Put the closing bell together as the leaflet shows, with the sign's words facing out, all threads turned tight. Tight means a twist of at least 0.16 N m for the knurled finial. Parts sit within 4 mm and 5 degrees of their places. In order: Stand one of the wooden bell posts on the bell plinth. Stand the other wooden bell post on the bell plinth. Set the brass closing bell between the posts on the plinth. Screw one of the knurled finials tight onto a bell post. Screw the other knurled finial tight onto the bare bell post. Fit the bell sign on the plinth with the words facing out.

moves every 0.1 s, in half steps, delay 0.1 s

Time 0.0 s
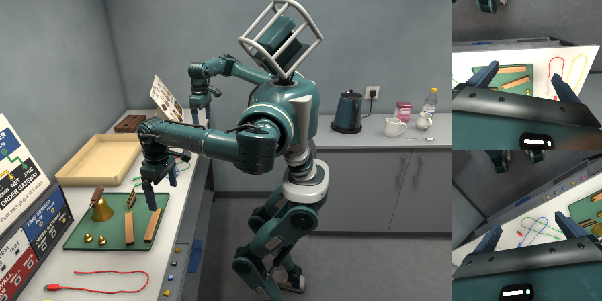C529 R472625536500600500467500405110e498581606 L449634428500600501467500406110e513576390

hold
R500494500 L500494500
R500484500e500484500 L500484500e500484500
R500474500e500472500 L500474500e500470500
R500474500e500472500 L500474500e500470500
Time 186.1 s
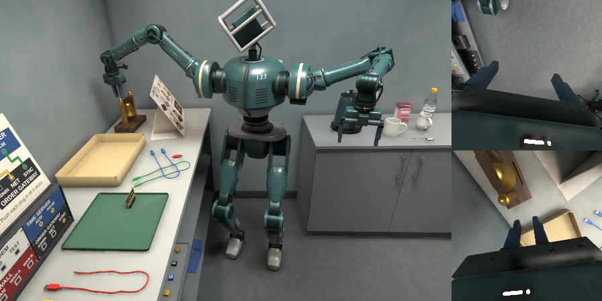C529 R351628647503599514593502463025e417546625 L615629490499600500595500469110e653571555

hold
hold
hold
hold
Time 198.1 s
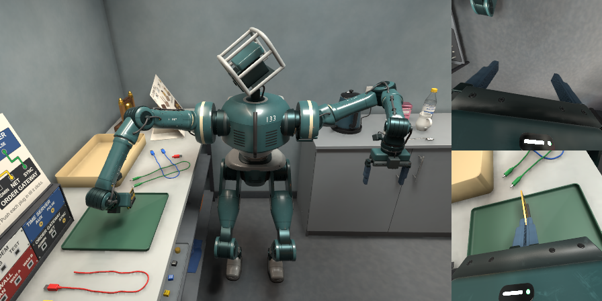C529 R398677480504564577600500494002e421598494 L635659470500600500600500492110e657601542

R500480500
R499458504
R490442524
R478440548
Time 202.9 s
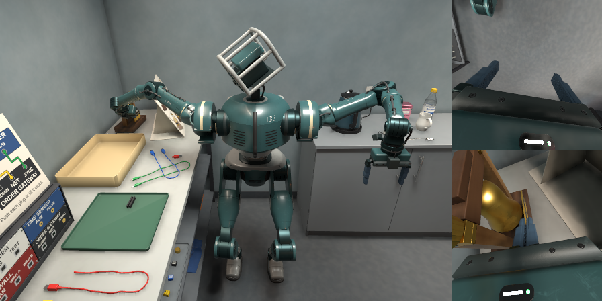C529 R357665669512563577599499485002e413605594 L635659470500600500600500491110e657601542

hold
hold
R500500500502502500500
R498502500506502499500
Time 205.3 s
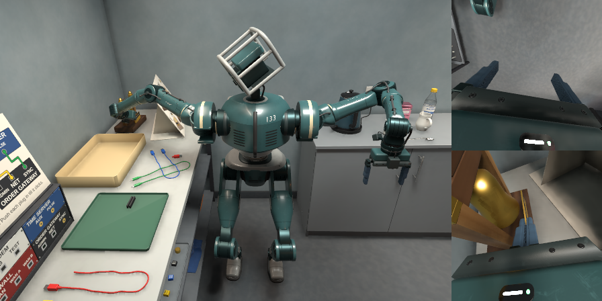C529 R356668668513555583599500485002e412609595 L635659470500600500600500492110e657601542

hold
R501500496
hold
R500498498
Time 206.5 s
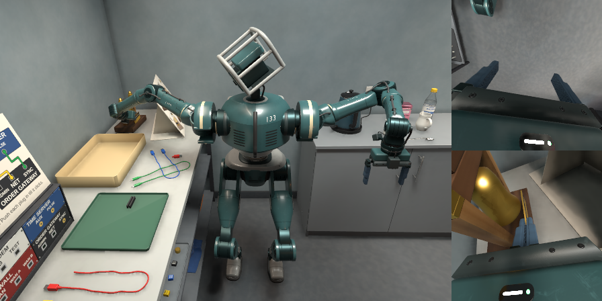C529 R356668667513555583599500485002e412608595 L635659470500600500600500492110e657601542

hold
hold
hold
R500500500496500499500
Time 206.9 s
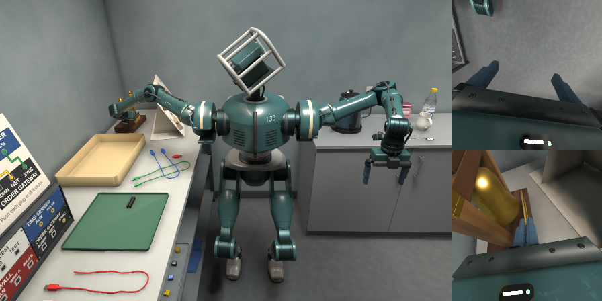C529 R356668667513555583599500485002e412608595 L635659470500600500600500492110e657601542

R500500500494500501500
R500500500491500502500
R500502500491500502500
R500502500492500500500
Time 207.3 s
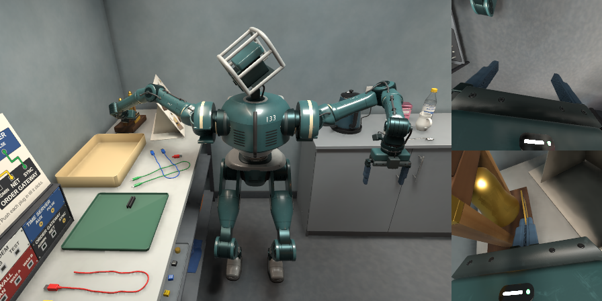C529 R356668668513559580599500485002e413608596 L635659470500600500600500491110e657601542

R500502500492500500500
R500504500494500501500
R500506500
R500508498
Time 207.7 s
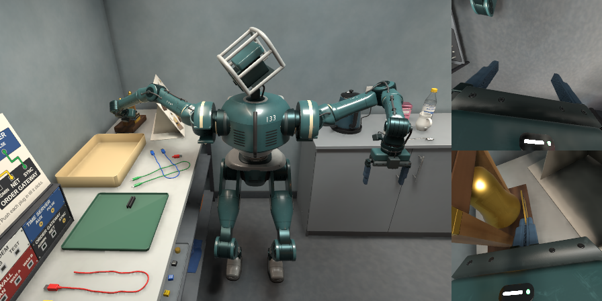C529 R356669668512563577599499485002e413609597 L635659470500600500600500492110e657601542

R500510498
R500510498
R500510498
R500510498
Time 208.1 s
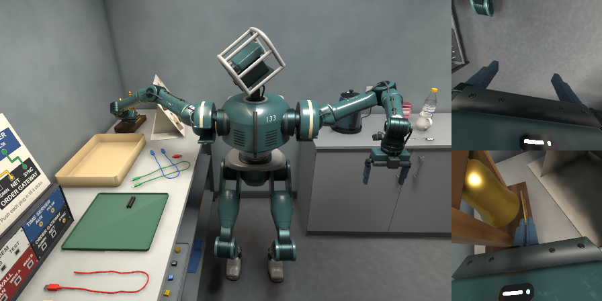C529 R356671668512562577599499485002e413610597 L635659470500600500600500491110e657601542

R500510498
R500508498
R500506498
R500500500
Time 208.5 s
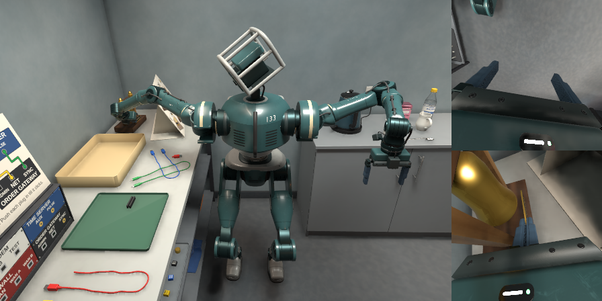C529 R356673668512562577599499485002e413611597 L635659470499600500600500492110e657601542

hold
hold
hold
hold
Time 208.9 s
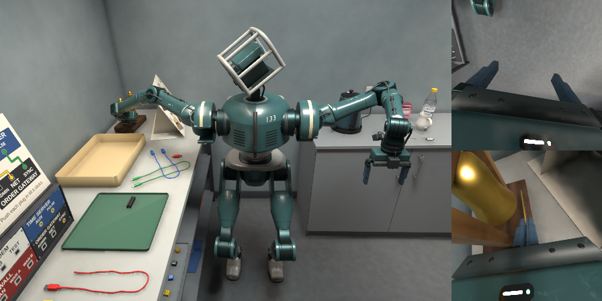C529 R356673668512563577599499485002e413611597 L635659470500600500600500492110e657601542

hold
hold
hold
hold
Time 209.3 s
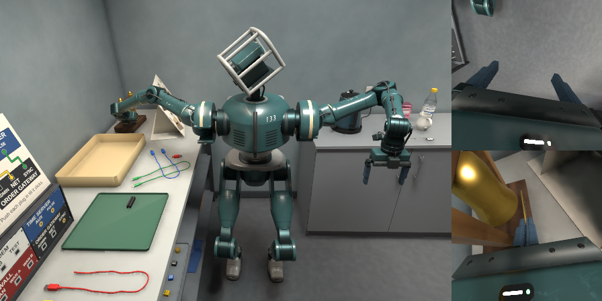C529 R356673668512563577599499485002e413611597 L635659470500600500600500492110e657601542

R500500498500500500515
hold
hold
R500500500500502500500
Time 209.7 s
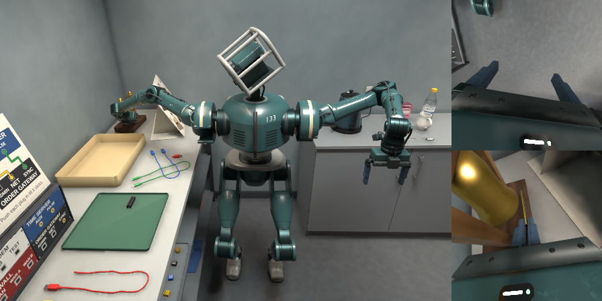C529 R356673668512563577599499485016e413611597 L635659470500600500600500492110e657601542

R500498500
R497488487
R497474470
R496464456
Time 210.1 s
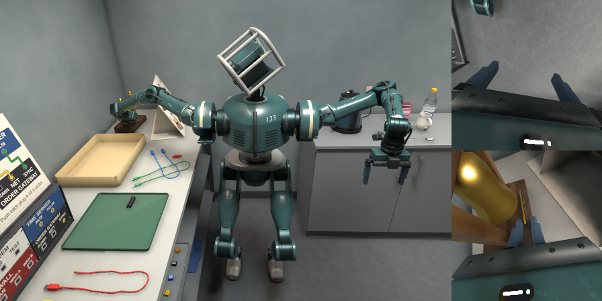C529 R355671666513563577599499484017e413608596 L635659470500600500600500492110e657601542

R497454446500500500540
R506446432500500500540
R519438420498500500537
R528442427e531426481
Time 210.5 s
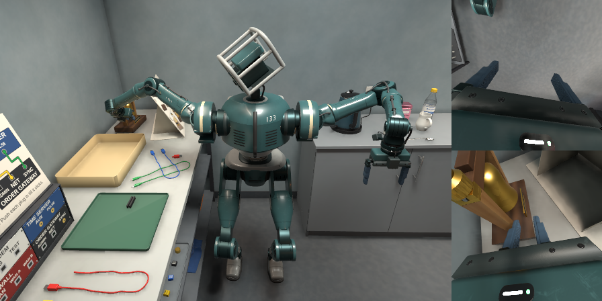C529 R356660652513563577599499484037e416592590 L635659470500600500600500492110e657601542

R527454441e530442485
R521468458e521462489
R512482474e514478495
R505492487
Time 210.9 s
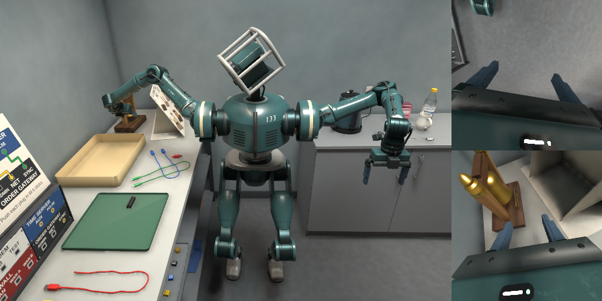C529 R361651641512563577599499484060e421583588 L635659470500600500600500491110e657601542

hold
hold
hold
hold
